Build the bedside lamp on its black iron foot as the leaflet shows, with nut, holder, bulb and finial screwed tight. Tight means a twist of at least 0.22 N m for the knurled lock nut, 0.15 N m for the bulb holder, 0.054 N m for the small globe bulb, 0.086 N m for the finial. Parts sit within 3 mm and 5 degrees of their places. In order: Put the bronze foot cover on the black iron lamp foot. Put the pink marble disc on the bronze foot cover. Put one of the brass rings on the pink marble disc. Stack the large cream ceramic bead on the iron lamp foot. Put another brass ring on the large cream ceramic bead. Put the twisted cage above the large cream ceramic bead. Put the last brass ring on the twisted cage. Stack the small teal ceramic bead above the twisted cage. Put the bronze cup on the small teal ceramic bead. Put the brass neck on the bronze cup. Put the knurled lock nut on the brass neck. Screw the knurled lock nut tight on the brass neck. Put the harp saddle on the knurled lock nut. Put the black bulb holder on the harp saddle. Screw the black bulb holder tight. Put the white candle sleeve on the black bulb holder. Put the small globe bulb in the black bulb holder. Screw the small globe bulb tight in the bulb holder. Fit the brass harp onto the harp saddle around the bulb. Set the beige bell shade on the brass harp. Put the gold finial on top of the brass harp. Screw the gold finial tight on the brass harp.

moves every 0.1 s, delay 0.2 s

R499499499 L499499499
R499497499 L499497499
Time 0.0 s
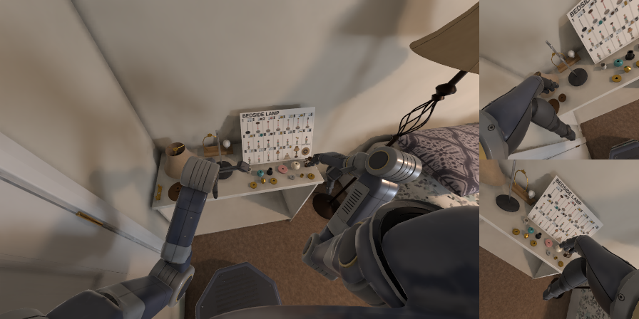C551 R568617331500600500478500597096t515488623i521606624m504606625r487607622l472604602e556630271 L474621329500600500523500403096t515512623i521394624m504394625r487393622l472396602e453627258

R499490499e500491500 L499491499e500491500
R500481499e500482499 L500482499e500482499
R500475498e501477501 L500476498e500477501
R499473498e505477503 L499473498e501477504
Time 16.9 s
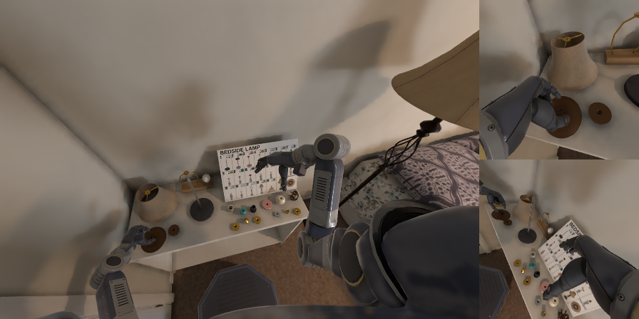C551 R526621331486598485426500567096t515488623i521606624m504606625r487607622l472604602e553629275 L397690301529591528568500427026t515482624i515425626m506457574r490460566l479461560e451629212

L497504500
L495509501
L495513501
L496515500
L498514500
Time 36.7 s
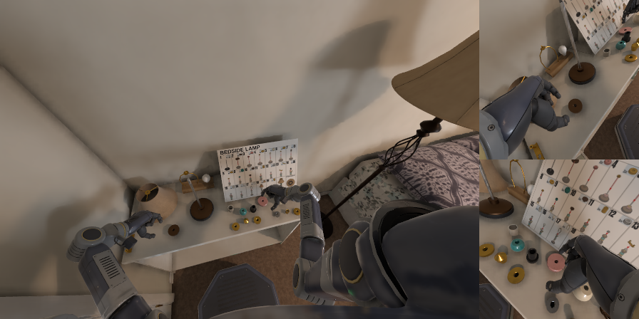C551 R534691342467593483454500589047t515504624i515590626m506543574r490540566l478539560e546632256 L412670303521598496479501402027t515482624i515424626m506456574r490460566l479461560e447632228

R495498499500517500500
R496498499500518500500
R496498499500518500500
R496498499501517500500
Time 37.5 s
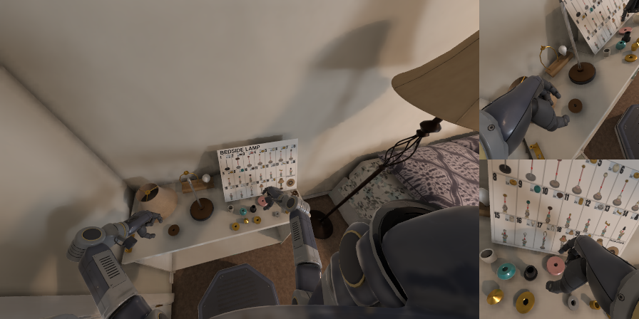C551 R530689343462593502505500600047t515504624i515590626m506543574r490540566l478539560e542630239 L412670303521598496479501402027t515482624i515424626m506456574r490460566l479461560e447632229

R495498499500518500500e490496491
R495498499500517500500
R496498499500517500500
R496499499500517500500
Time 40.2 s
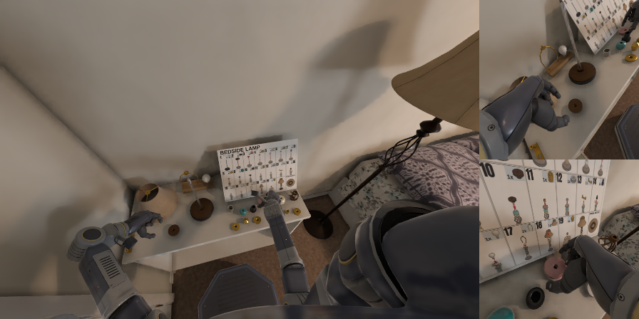C551 R530700347470593522560501580047t515504624i515590626m506543574r490540566l478539560e537630240 L412670303521598496479501402027t515482624i515424626m506456574r490460566l479461560e447632228

R500500499
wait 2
Rt500504500i500497500
Rt500505500
hold
Rt500504500i500496500
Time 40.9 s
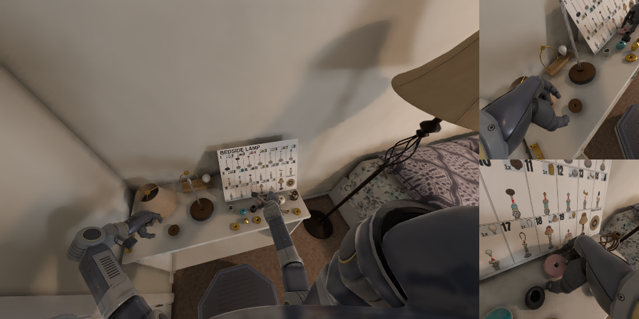C551 R530702347470593522560500580045t515506624i515589626m506543574r490540566l478539560e537630240 L412671303521598496479501402027t515482624i515424626m506456574r490460566l479461560e448632229

Rt500504500
Ri500496500
Rt500504500i500496500
Ri500496500
Rt499503500i500496500
Rt499503500i499496500
Rt499498500i499495500
R501501500
Rt500502500i500498500
Rt500509499i501493499m500500498r500500498l501500499
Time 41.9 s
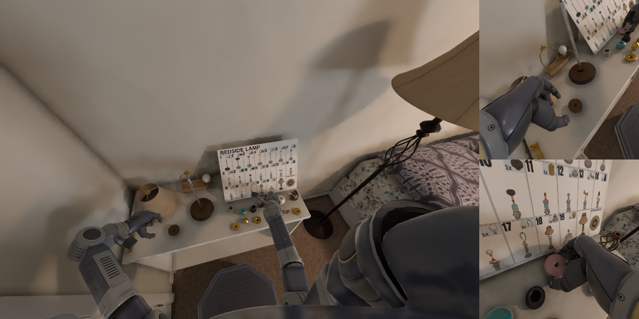C551 R530702347470593522560500580035t515512625i515582626m506543574r490540566l478539560e537630240 L412671303521598496479501402027t515482624i515424626m506456574r490460566l479461560e448632229

Rt501516498i502489498m500500497r500500497l501500497
Ri501487498m500500497
R500500499t500516498i501485498m500500497r500500497
R500494499m500500497r500500497l500500498
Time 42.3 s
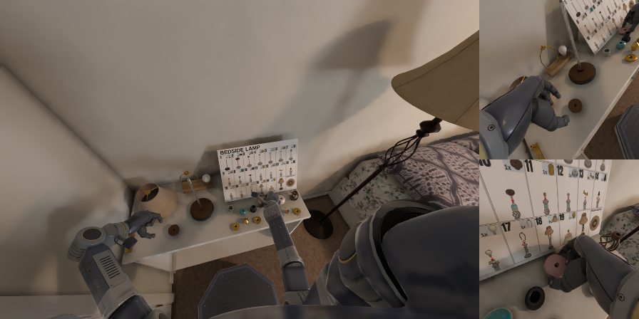C551 R530702348470593522560500580033t515513624i515580625m506543573r490540564l479539558e537630241 L412671303521598496479501402027t515482624i515424626m506456574r490460566l479461560e448632229

R500487499m500500497l500500498
R499476500t501515498m500500497r500500497l500501498
R495467499501499500500m500500497l501501498
R483462498501496500500m500500497r500501497l500501498
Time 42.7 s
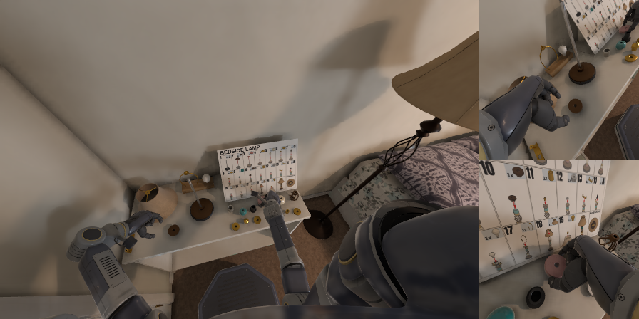C551 R530700347470593522560501580033t515514624i515579625m506543569r490540561l479540555e537630239 L412671303521598496479501402027t515482624i515424626m506456574r490460566l479461560e447632228

R470462497500493500500
R463463497500491500500m500501497l500500498
R462464497500490500500
R462464497500490500500t502515498r500501499l500501498
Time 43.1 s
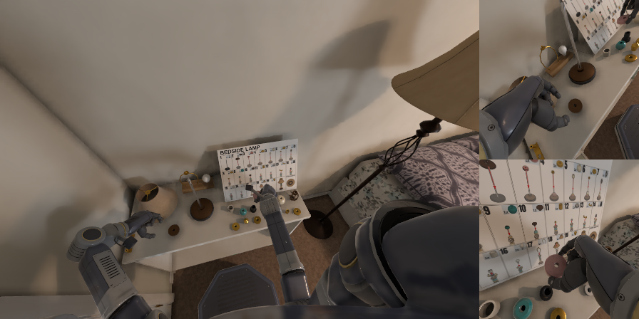C551 R520682347469593520554500584033t515514624i515579625m506544565r490541558l478541553e536629236 L412670303521598496479501402027t515482624i515424626m506456574r490460566l479461560e448632229

R462463497500491500500
R461463497500491500500
R461464497500490501500r499501499
R462464496500490501500
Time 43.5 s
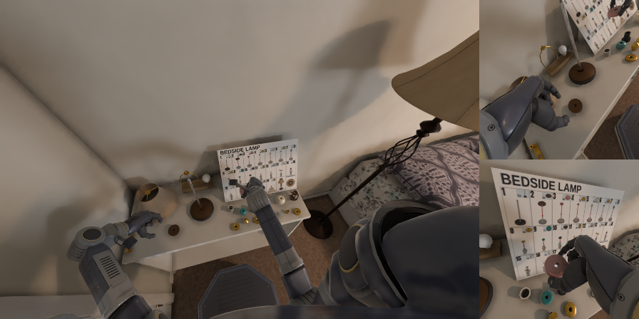C551 R503666345467593516542500591033t515514624i515579625m506545563r490542557l478542551e541630240 L412671303521598496479501402027t515482624i515424626m506456574r490460566l479461560e448632229

R462464496500491500500
R462464497499491500500e523492574
R462464497499490500500e510486572
R461464497500490500500e496482563
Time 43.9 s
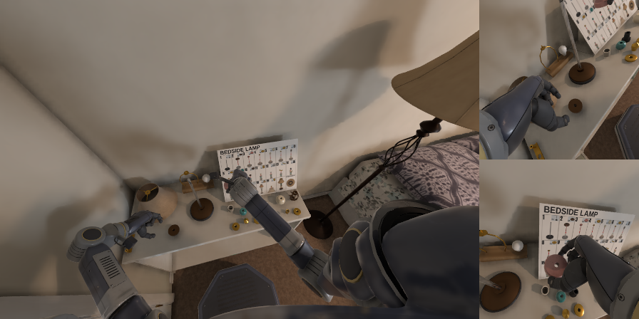C551 R486651344465593511528499596033t515514624i515579625m506545563r490542556l478542551e553632261 L412670303521598496479501402027t515482624i515424626m506456574r490460566l479461560e447632229

R461463497500491501500e485479554
R461463496500491501500e479478547
R463465496500491501500e476478540
R471471497500492500500
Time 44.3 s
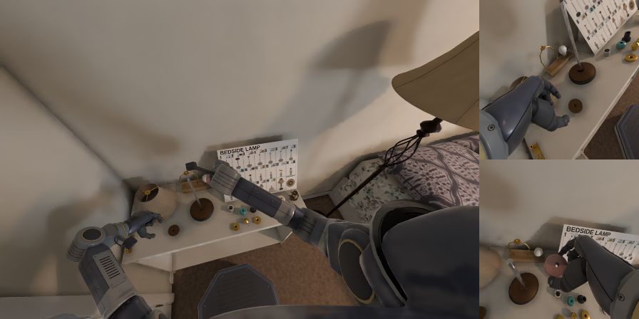C551 R468635342463593506514500599033t515514624i515580625m506545563r490542556l478542551e552624289 L412670303521598496479501402027t515482624i515424626m506456574r490460566l479461560e448632228

R479478498500494500500
R489488499
R498496499500499501500
R501499499
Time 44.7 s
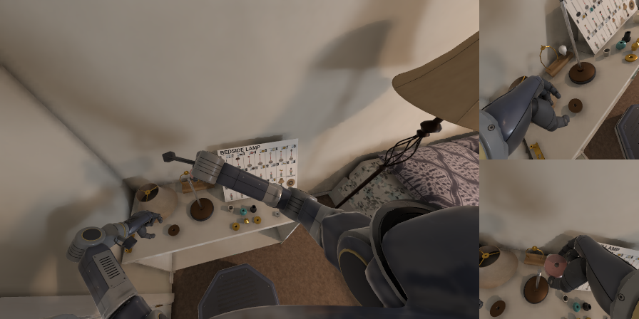C551 R456624341463593502504500600033t516514624i515580625m506545563r490542556l478542551e543616303 L412670303521598496479501402027t515482624i515424626m506456574r490460566l479461560e448632228

hold
hold
hold
R495500495
R489500491
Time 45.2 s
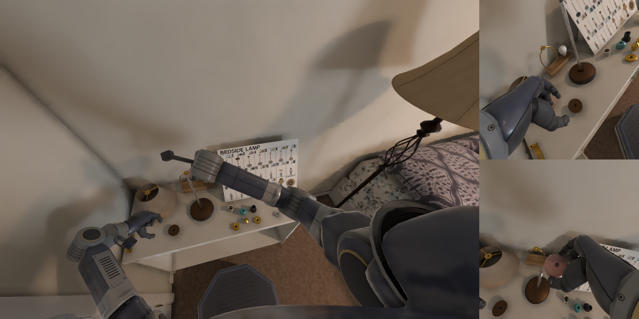C551 R456623341463593501504500600033t516514624i515580625m506545563r490542556l478542551e542615304 L412670303521598496479501402027t515482624i515424626m506456574r490460566l479461560e448632228

R485500489
R485500489
R490502492
R497505496
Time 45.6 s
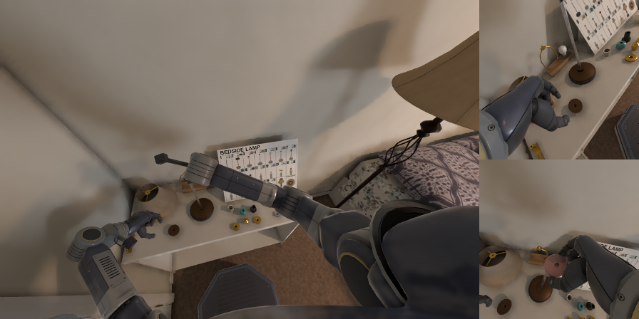C551 R451624338463593501504500600033t516514624i515580625m506545563r490542556l478542551e538614304 L412670303521598496479501402027t515482624i515424626m506456574r490460566l479461560e448632228

R500506498
R501506499
R501506499
R501506499
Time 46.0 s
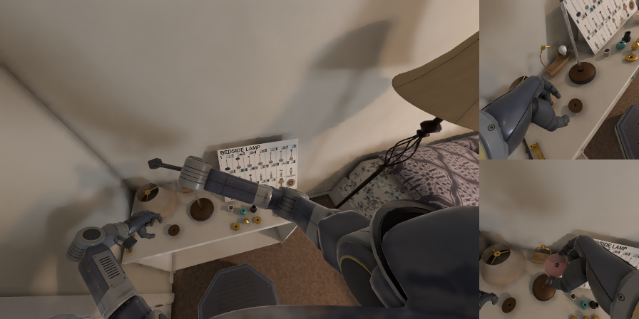C551 R448626336463593501504500600033t516514624i515580625m506545563r490542556l478542551e537615303 L412670303521598496479501402027t515482624i515424626m506456574r490460566l479461560e448632228

R501504499
hold
hold
hold
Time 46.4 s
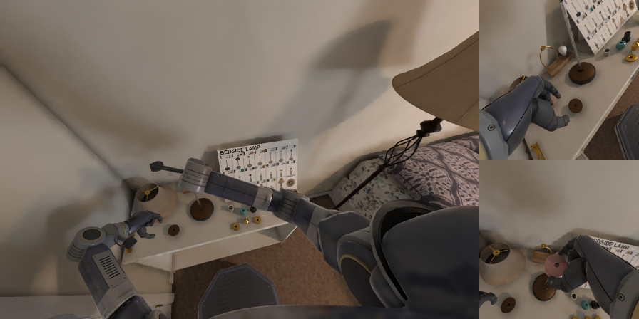C551 R448628336463593501504500600033t515514624i515580625m506545563r490542556l478542551e537616302 L412670303521598496479501402027t515482624i515424626m506456574r490460566l479461560e448632228

R501500499
Re501497503
hold
hold
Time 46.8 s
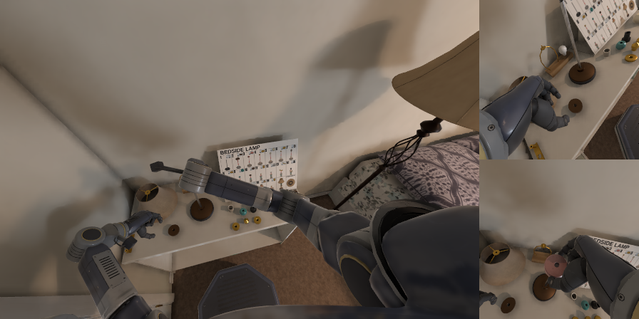C551 R448629336463593501504500600033t516514624i515580625m506545563r490542556l478542551e537616302 L412670303521598496479501402027t515482624i515424626m506456574r490460566l479461560e448632228

R501507499
R501515499
R501521499
R501525499
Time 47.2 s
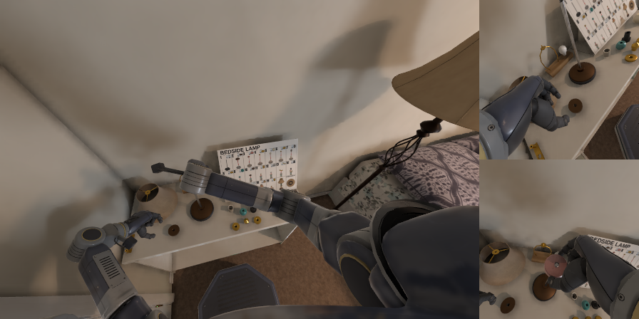C551 R448631336463593501504500600033t516514624i515580625m506545563r490542556l478542551e538616302 L412670303521598496479501402027t515482624i515424626m506456574r490460566l479461560e448632228

R501532499
R501539499e508509487
R501542499e508508488
R501542499t500515498r500501500
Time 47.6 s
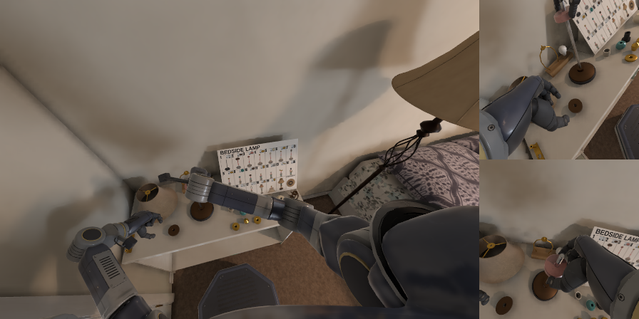C551 R448644336463593501504500600033t515514624i515580625m506545563r490542556l478542551e541620297 L412670303521598496479501402027t515482624i515424626m506456574r490460566l479461560e448632228

R501542499
R501542499
R501541499
R501541499e499502496
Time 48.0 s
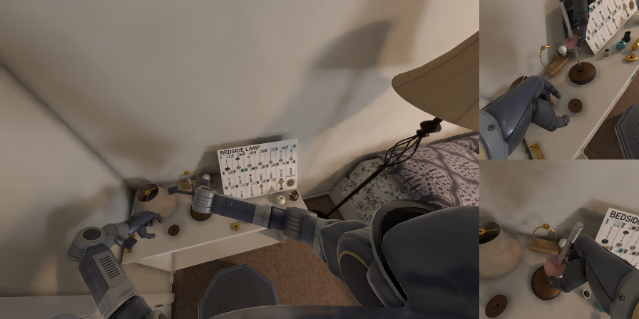C551 R448661337463593501504500600033t515514624i515580625m506545563r490543556l478542551e543623291 L412670303521598496479501402027t515482624i515424626m506456574r490460566l479461560e448632228

R501539499
R501536499
R502527499
R501518499
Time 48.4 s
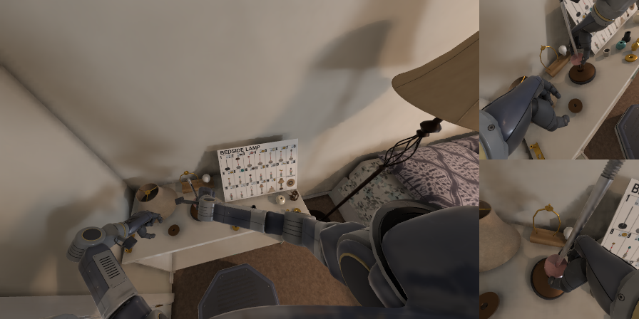C551 R448682336463593501504500600033t515514624i515580625m506545563r490543556l478542551e543625289 L412670303521598496479501402027t515482624i515424626m506456574r490460566l479461560e448632228

R501512499
R501508499
R501504500
hold
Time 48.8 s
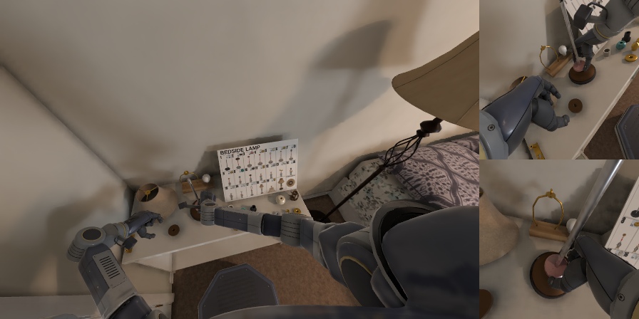C551 R448690336463593501504500600033t515514624i515580625m506545563r490543556l478542551e541625288 L412670303521598496479501402027t515482624i515424626m506456574r490460566l479461560e448632228

hold
Rt501511499i501489499
Rt500504500i500496500
Rt500499500i500501500
R502499499t500498500i500502500
R507496499t500497500i500503500
R513493499t500496500i500504500
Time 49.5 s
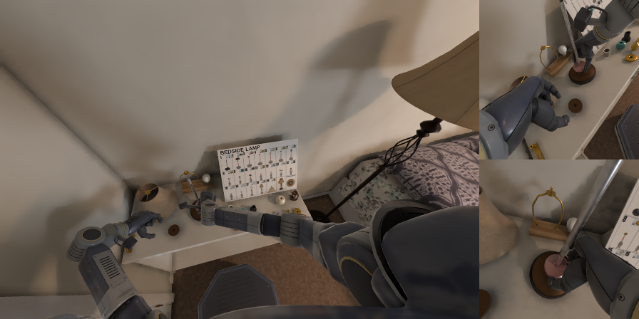C551 R448691337463593501504500600035t515512624i515581625m506545563r490543556l478542551e541625288 L412670303521598496479501402027t515482624i515424626m506456574r490460566l479461560e448632228

R519489498t500492500i500507500m500499505r500498503l500498504
R523486497t500494500m500500506r500497504l500499503e521507483
R526483498m500500506r500498506l501498506e521507479 L501499499500500501500
R527482499m500500506l501499504
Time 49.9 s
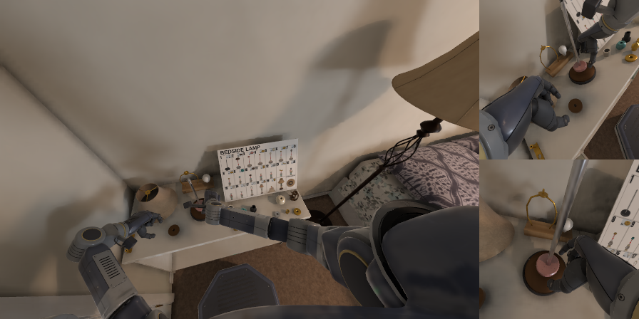C551 R455687336463593501504500600043t515507624i515587625m506544566r490542558l478541552e546627284 L412670303521598496479501402027t515482624i515424626m506456574r490460566l479461560e448632228

R522485499m500499505r500500503l500500503
R514489499r500500502l500500502
R507494499m500500502r500500502
Rr500500502l501500502
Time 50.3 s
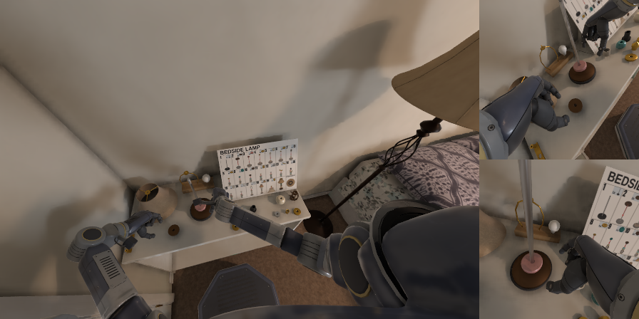C551 R465680336462593501504500600047t515504624i515589625m506543573r490540563l478540557e553630273 L412670303520598496479500402027t515482624i515424626m506456574r490460566l479461560e447632228

Rr500500502
Rl501500501
hold
Rt500498500i500503500
Rt500493500i500508500
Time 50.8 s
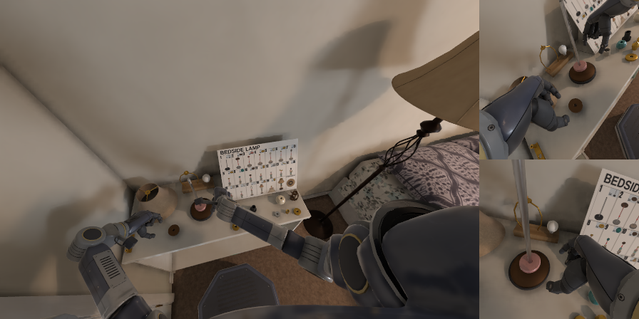C551 R466679336463593501504500600047t515504624i515589625m506543574r490540566l479539559e554631270 L412670303520598496479500402027t515482624i515424626m506456574r490460566l479461560e448632228

Rt500488500i500513500
Rt501486499i501513499
Ri501509498
Rt500495499
hold
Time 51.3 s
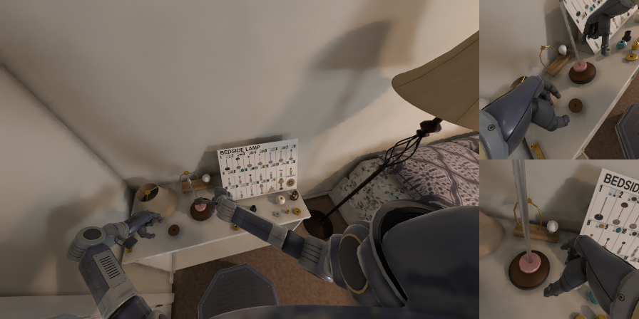C551 R466679336463593501504500600068t515491624i515604624m506543574r490540566l479539559e554631270 L412670303520598496479500402027t515482624i515424626m506456574r490460566l479461560e448632228

Ri500503499
R501499498t500505501i500496500
R503496492500503499500t500513501i500488500
R508493484500507498500t500512501
R519495478500511498500t500511499
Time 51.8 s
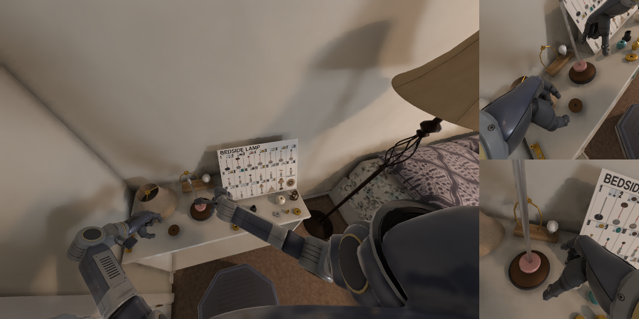C551 R466679336463593501504500600069t515489623i515602625m506543574r490540566l479539559e554631270 L412670303520598496479500402027t515482624i515424626m506456574r490460566l479461560e448632228

R530499476500513498500t500510493i500492488
R539505479500513497500t500513485i500488482e472492417
R544512483499511497500t501513489i500491493
R547517487499509497500t501515496i501488498m500500498r500500498l500500498
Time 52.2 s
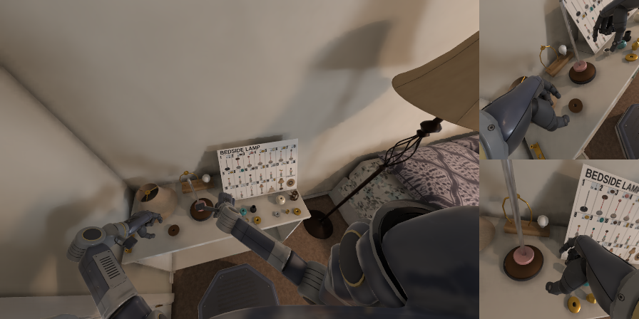C551 R474678328466594506519500598046t515505623i515588623m506543574r490540566l479539559e548632248 L412670303520598496479500402027t515482624i515424626m506456574r490460566l479461560e448632228

R548518490500509497500t500502494i500500496m500500501r500500501l500499500
R548518491500509497500t499498495m500500501r500500501
R547518491499508498500m500500501l500500501
R543518492499508498500t500497499i500502499
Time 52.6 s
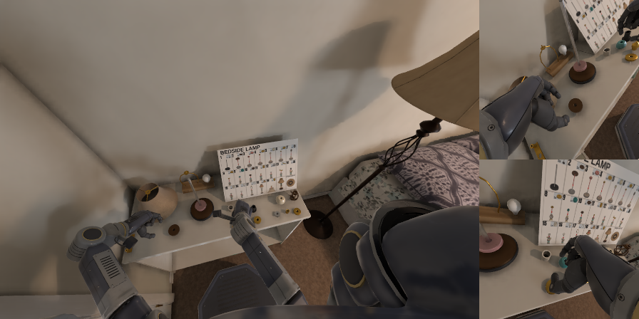C551 R494684322471595510533500594023t516520612i516573613m506544573r490540565l479539558e541625225 L412670303520598496479500402027t515482624i515424626m506456574r490460566l479461560e448632229

R538519495500507498500t501499499
R529519499500504499500
R519517503500502500500
R509510504
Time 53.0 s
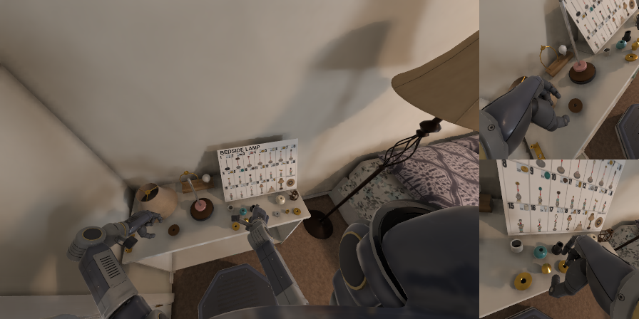C551 R513692320475596512544500590030t516515607i516578608m506544574r490540566l479539559e539621218 L412670303520598496479501402027t515482624i515424626m506456574r490460566l479461560e448632229

R503504501
R501501499
hold
hold
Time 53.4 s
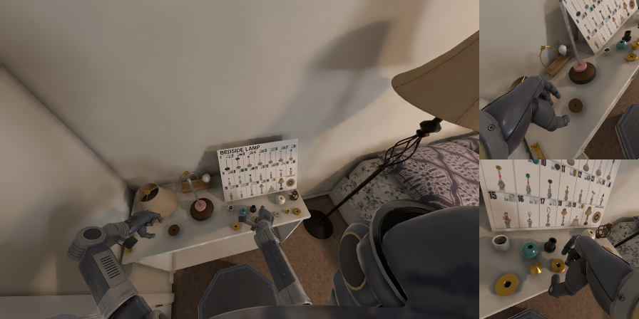C551 R518697321475596513545500589030t516516607i516578608m506544574r490540566l479539560e539622219 L411670303520598496479500402027t515482624i515424626m506456574r490460566l479461560e447632228

R503504502
R506510504
R506513504
R505514502
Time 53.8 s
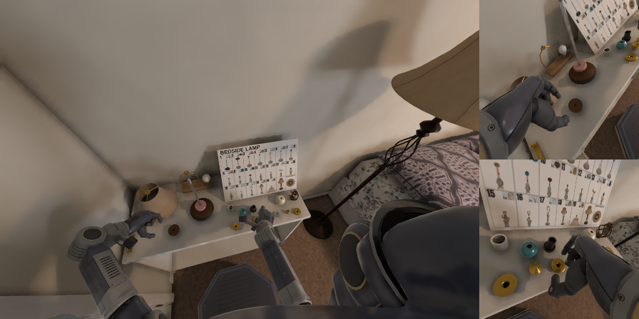C551 R519699321475596513545500589030t516516607i516578608m506544574r490540566l479539560e539622220 L412670303520598496479500402027t515482624i515424626m506456574r490460566l479461560e448632229

R503515500
R501513500
R500508500
hold
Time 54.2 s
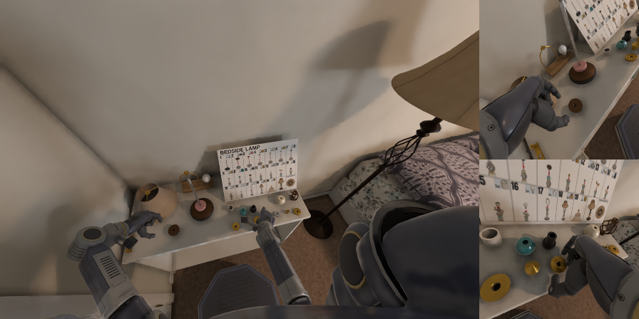C551 R520706322475596513546500589030t516516607i516578608m506544574r490540566l479539560e539624222 L412670303520598496479500402027t515482624i515424626m506456574r490460566l479461560e447632229

R501502499
Rt499499500
hold
R501502499
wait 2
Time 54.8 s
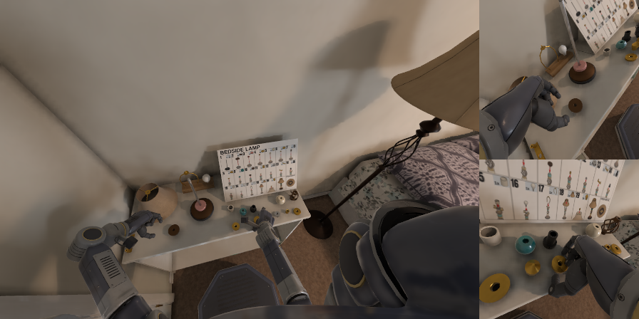C551 R520706323475596513545500589030t516516607i516578608m506544574r490540566l479539560e539624224 L412670303520598496479501402027t515482624i515424626m506456574r490460566l479461560e448632229

Rt500505500i500495500
hold
Ri500495500
Rt500505500i500495500
Ri500495500
Ri500495500
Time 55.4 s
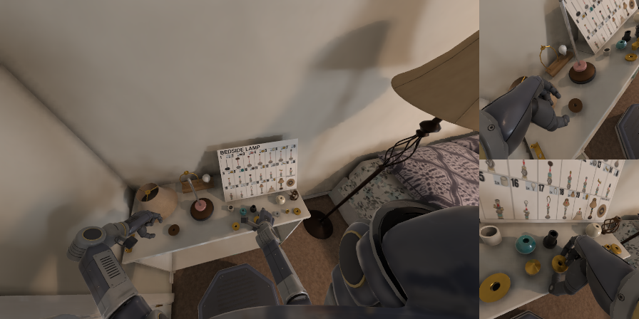C551 R520707323475596513545500589024t517519607i516574608m506544574r490540566l479539560e539624224 L412670303520598496479501402027t515482624i515424626m506456574r490460566l479461560e448632229

Rt499499499i500498499r500500499
Rt500503499i501495498m500500497r500500497l500500498
Rt500507498i501492497l501500497
Rt500508498m500500497r500500497
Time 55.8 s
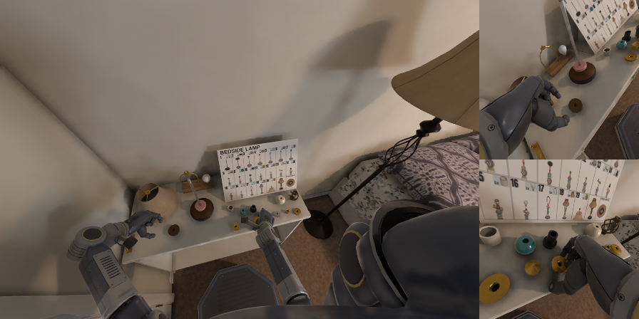C551 R520707323475596513545500589022t517520606i517570608m506544574r490540566l479539559e539624224 L412670303520598496479500402027t515482624i515424626m506456574r490460566l479461560e448632229

R501497499t500510498i501491497m500500497r500500497l501501497
R501492499m500500497r500500497
R500483500t500508498m500500497r500500497l500500498
R499473500500499500500t501505499i501494499m500500497r500500497l500500498
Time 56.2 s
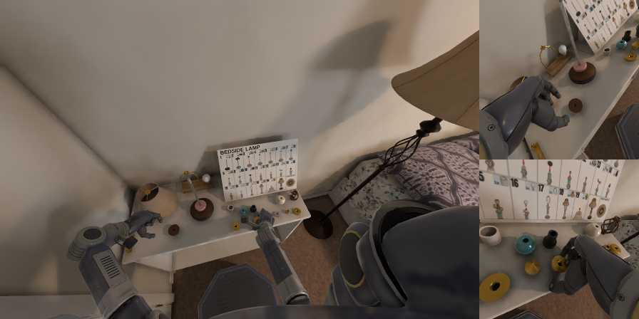C551 R520706323475596513546500589020t517522606i517570607m506544570r490540562l479540556e539624223 L412670303520598496479500402027t515482624i515424626m506456574r490460566l479461560e448632229

R492466501500495500500t501503499i501495499m500500497l500500498
R481465504500489500500m500500497r500501497l500501498
R474466506500485500500t500504498m500500497
R471466508500483500500m500501498l500501499
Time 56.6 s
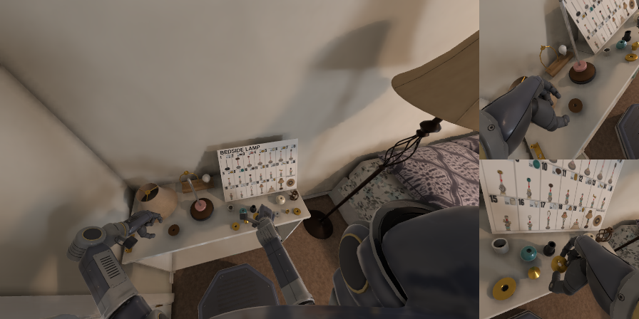C551 R517694323475596511541500591020t517522607i517570608m506544566r490540559l479540553e541623220 L412670303520598496479500402027t515482624i515424626m506456574r490460566l479461560e448632229

R470467508500482500500r500501499l500501499
R470468508500482500500t499503499r500502499
R469468508500482500500
R469467507500482501500
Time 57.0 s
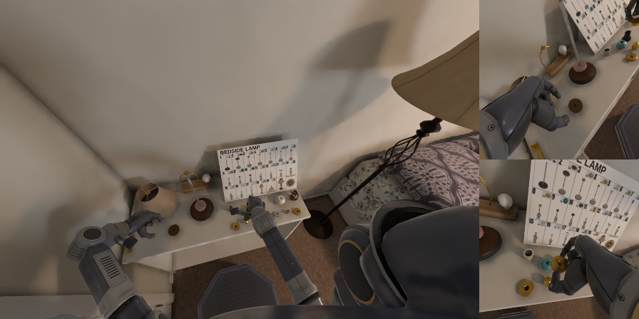C551 R506681326473596505519500598020t518522607i517570608m506544564r490541557l478541552e547626225 L412670303520598496479500402027t515482624i515424626m506456574r490460566l479461560e447632229

R470467507500482501500
R470468507500482500500
R470467508500482500500
R470467508500483500500
